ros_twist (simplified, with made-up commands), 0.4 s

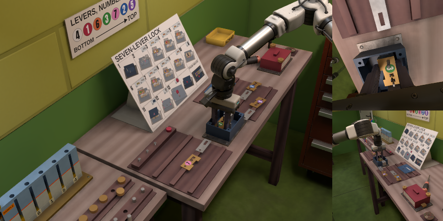R 666 128 29, 0 0 -100, 99 11 0, 33. Base. Camera 107 1068 882, 52 -61 -59, -78 -63 -4

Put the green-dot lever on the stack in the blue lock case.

twist: {linear: {x: 0.001, y: 0.000, z: -0.002}, angular: {x: 0.00, y: 0.00, z: 0.00}}
gripper: {position: 0.048}
cmd_vel: {linear: {x: 0.000, y: 0.000}, angular: {z: 0.000}}
